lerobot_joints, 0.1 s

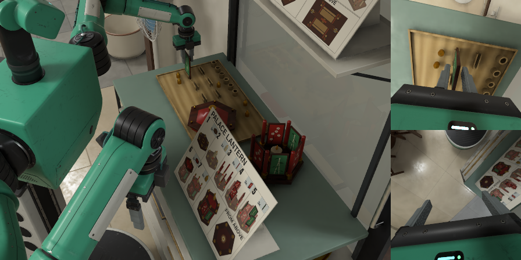R joints 100 47 -66 116 -68 114 -104, 455 -207 1308, 0 0 -100, 0 100 0, 110. L joints 96 120 -115 90 87 -71 -79, 189 793 938, 1 0 -100, 77 64 0, 25. Torso joints 739. Base. Camera 733 -708 2064, -23 68 -70, 95 31 -2
{"right_j1.pos": 100.2, "right_j2.pos": 46.6, "right_j3.pos": -66.1, "right_j4.pos": 116.0, "right_j5.pos": -68.3, "right_j6.pos": 114.3, "right_j7.pos": -104.4, "right_grip.pos": 100, "left_j1.pos": 96.5, "left_j2.pos": 119.8, "left_j3.pos": -114.8, "left_j4.pos": 89.8, "left_j5.pos": 86.9, "left_j6.pos": -70.5, "left_j7.pos": -78.8, "left_grip.pos": 22, "t1.pos": 739.0, "forward.pos": 0.0, "left.pos": 0.0, "turn_left.pos": 0.0}

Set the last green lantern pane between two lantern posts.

{"right_j1.pos": 100.2, "right_j2.pos": 46.7, "right_j3.pos": -66.0, "right_j4.pos": 116.1, "right_j5.pos": -68.3, "right_j6.pos": 114.3, "right_j7.pos": -104.4, "right_grip.pos": 100, "left_j1.pos": 96.6, "left_j2.pos": 119.5, "left_j3.pos": -116.4, "left_j4.pos": 89.5, "left_j5.pos": 86.9, "left_j6.pos": -69.0, "left_j7.pos": -78.5, "left_grip.pos": 22, "t1.pos": 739.0, "forward.pos": 0.1, "left.pos": -0.1, "turn_left.pos": 0.0}
